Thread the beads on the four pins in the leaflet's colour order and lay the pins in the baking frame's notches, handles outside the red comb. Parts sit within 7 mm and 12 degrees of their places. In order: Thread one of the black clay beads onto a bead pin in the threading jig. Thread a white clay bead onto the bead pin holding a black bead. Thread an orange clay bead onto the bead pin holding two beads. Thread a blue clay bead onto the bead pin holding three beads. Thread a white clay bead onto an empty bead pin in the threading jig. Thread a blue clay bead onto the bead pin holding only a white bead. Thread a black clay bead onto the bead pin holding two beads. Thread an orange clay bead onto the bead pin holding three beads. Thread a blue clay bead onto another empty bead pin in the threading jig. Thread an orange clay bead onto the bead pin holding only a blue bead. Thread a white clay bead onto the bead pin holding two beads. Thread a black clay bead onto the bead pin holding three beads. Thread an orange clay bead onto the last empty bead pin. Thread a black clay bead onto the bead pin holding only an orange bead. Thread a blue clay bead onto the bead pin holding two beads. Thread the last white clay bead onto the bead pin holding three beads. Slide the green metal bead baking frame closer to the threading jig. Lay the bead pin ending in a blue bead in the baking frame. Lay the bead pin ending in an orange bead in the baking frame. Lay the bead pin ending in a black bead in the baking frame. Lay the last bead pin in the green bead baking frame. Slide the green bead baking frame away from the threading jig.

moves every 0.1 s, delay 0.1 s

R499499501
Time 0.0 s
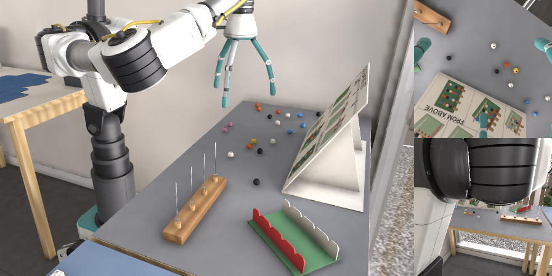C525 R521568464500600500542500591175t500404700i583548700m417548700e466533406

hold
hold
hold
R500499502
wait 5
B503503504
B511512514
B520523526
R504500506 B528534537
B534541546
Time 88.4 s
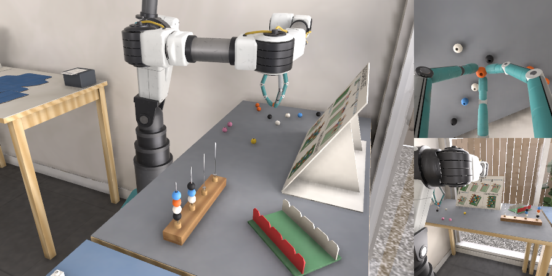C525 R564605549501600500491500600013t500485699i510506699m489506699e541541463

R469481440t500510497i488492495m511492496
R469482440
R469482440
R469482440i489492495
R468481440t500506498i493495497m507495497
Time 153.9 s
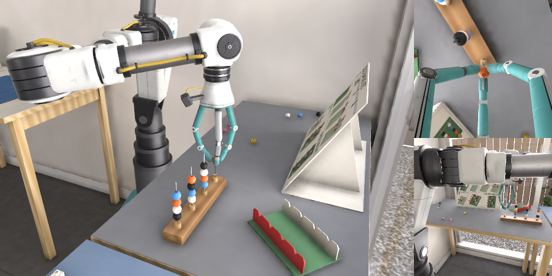C525 R505602430499600500491500600013t500489699i512507699m489507699e420539407

R499512501
hold
hold
hold
hold
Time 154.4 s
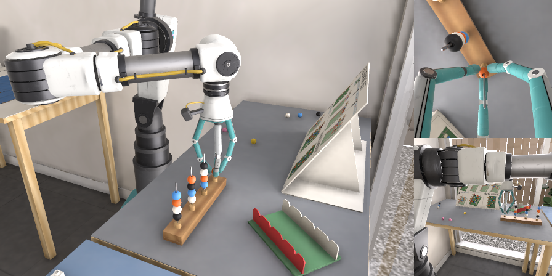C525 R505608430500600500491500600013t500489699i512507699m489507699e419540407

Rt500504499i492496497m507497498
R500496502t500501500i500500501m500500501
R500490502t500499500i501500500m499500500
R500481502t500498500i501501500m499501500
R499466501t500498500i501501499m499501499
R499452502t500497500i502501500m498501500
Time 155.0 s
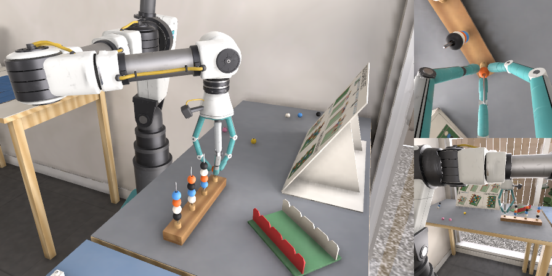C525 R505606430500600500491500600017t500487699i514508699m487508700e420540407

R502440505t500494500i504502500m496502500
R507438511i503501500
R519453525
R531474540t500499500m499500500
R540493551
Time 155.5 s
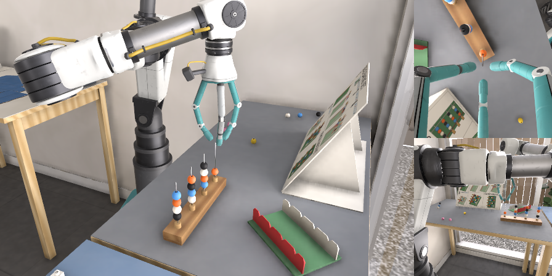C525 R507585433500600500491500600027t500480699i517510699m483510700e428539404

R544504555
R545508557
R545510557e574499504
R544510557
R544510557
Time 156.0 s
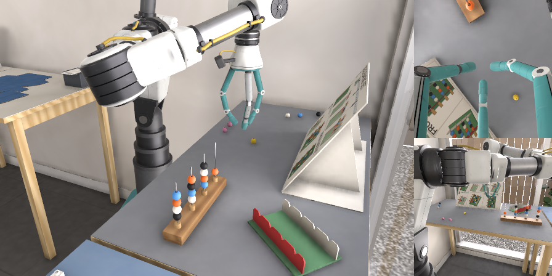C525 R525585455499600499491500600027t500480699i517510699m483510700e460538402

R544510557
R544510557
R545510557
R545510557501500499500
R544510557e559501535
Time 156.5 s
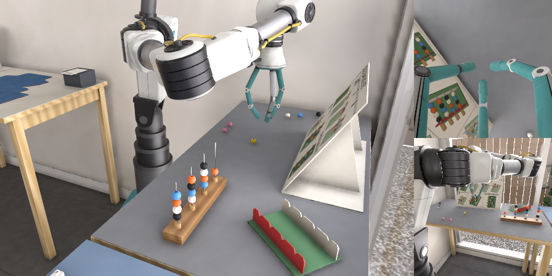C525 R545590478499600499491501600027t500480699i517510699m483510700e492538411

R544510557
R544510557
R544510556
R544510556
R544510556
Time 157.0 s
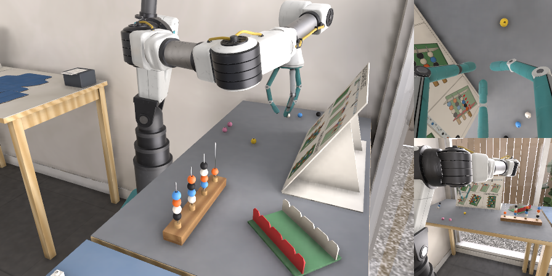C525 R564594501499600500491500600027t500480699i517510699m483510700e517539428

R545510557
R544510557
R544510556
R544510556
R545510556
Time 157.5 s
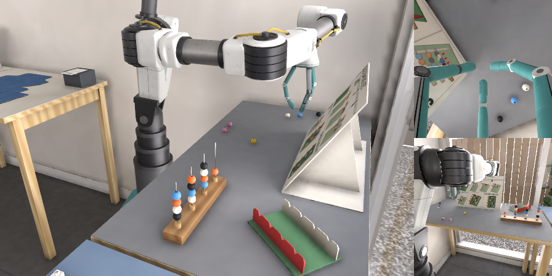C525 R583599524499600500491500600027t500480699i517510699m483510700e535540451

R545510556
R544510556
R544510556
R541513552
R536516546
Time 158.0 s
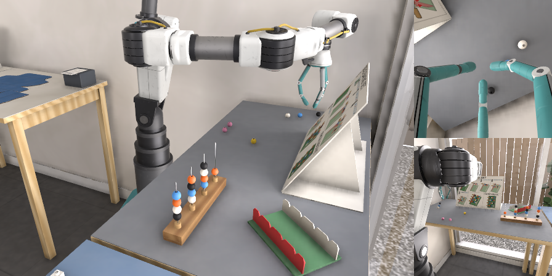C525 R602604547498600500491500600027t500480699i517510699m483510700e545540480

R526518533
R515517520
R507511508
hold
R500501501
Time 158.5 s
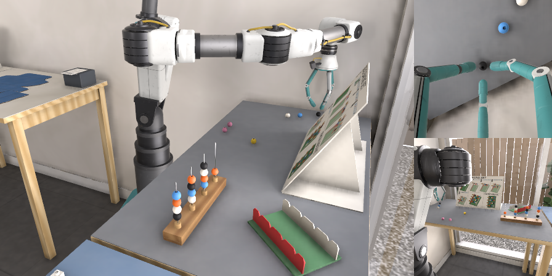C525 R612611560499600500491500600027t500480699i517510699m483510700e547542499

hold
hold
hold
R498503501
R498507501
R498514501
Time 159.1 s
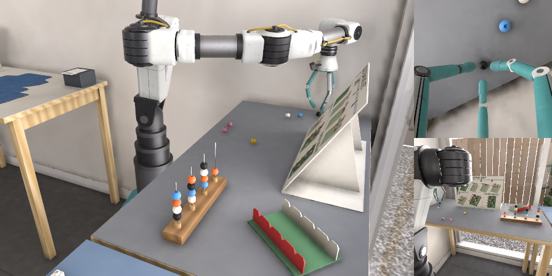C525 R613612560500600500491500600027t500480699i517510699m483510700e547543499

R498517501
R498517501500500499500
R499513501
R499508501
hold
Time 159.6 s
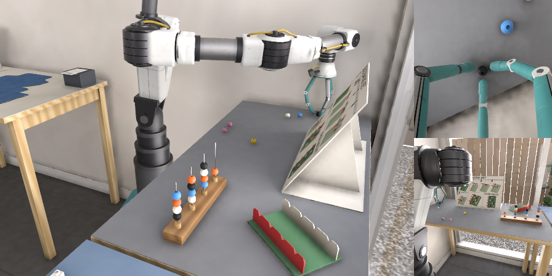C525 R612618560500600500491500600027t500480699i517510699m483510700e547546498

hold
hold
Rt500502500i498499500m503498500
Rt500505500i496498500m504497500
Rm504497500
Rt500505500i497498500m505497500
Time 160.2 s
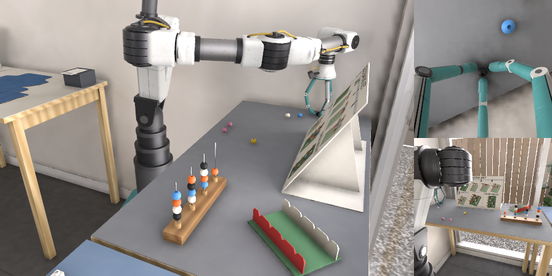C525 R612619560501600500491500600020t500484699i515508699m486508700e547547498

Rt500505500i497498500m505498500
Rt500505500i496498500m505497500
Rt500502499i497498499m504498498
Rt500506498i492495497m509494496
Rt500510496i486492494m513492494
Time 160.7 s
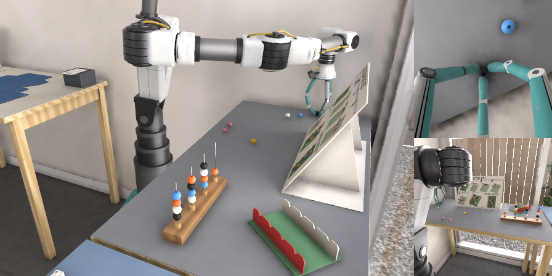C525 R612619560501600500491500600014t500487700i513507700m489507700e547546498

Rt500511496m513492494
Rt500510496
R499498501
R499495500m513493495
R497487499i486492494
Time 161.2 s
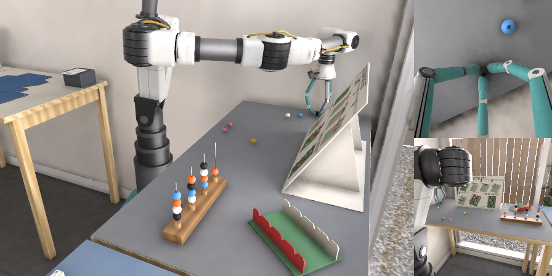C525 R612619560501600500491500600012t500488699i513507699m490506699e547547498

R494479496
R485472484
R474471471
R464474458
R457479450
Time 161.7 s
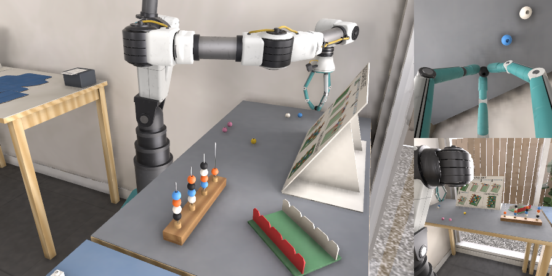C525 R607610554501600500491500600012t500488699i513507699m490506699e547543490

R454484447
R453486445
R452486445
R452486446
R452486446
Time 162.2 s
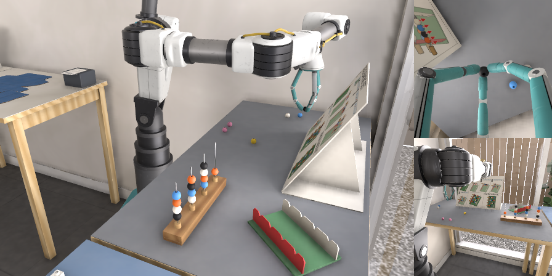C525 R589604532502600501491500600012t500488699i513507699m490506699e539541460

R453486446
R453486446
R453486446
R453486446
R452486446
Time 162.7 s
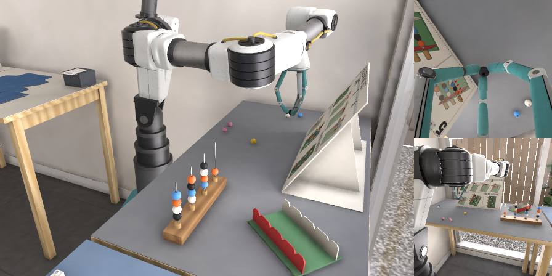C525 R569598508502600501491499600012t500488699i513507699m490506699e524541436

R453486446e446496453
R453485446e442495456
R453485446t500508498i487493495m512495496e438495459
R453486446t500509497i486492494m513494495
R453486446t500508498i487493495m512495496
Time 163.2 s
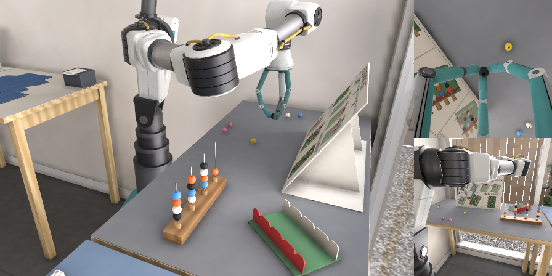C525 R550593485501600501491500600013t500488699i513507699m490506699e501539416

R453486446t500505498i490494496m509496497
R453486446
R453486446
R453486446i489495496
R453485446
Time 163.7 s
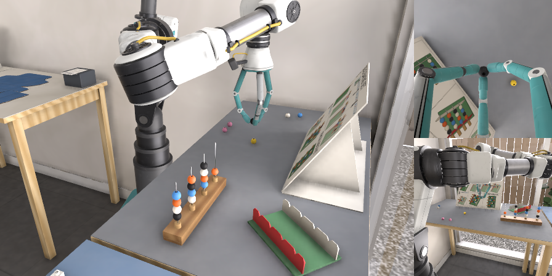C525 R531587462501600501491499600013t500487699i513507699m490506699e471539404

R453486447499500501500
R454486447
R456486450
R460487453
R468490464
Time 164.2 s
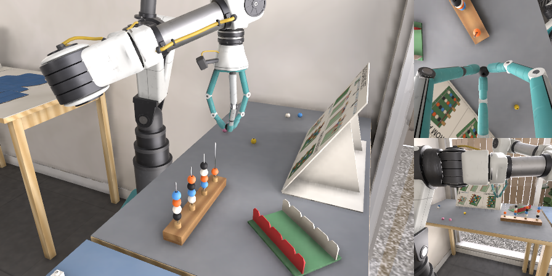C525 R512582439501600501491499600013t500488699i513507699m490506699e439539402

R477493475e468504507
R487495487
hold
hold
hold
